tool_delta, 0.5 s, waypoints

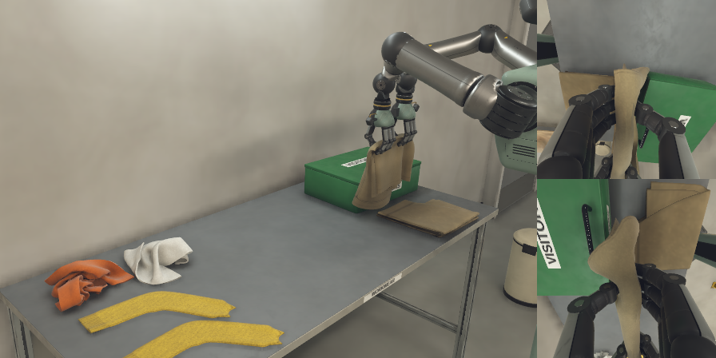R 503 530 1930, -1 100 -1, 72 0 -69, 9, tips 0 -12 143, 23 12 145, 0 14 146, -23 12 146. L 401 531 1821, 0 100 1, -73 0 68, 6, tips 0 11 142, 23 -10 145, 0 -13 146, -23 -10 145. Base. Camera 814, 1 34 94, 100 -2 0

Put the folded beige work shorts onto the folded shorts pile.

R499500499500500500491t500511495i500496499m500492498r500496498 L501500500500500500494t500491496i500504498m500506498r500504498 B484425487
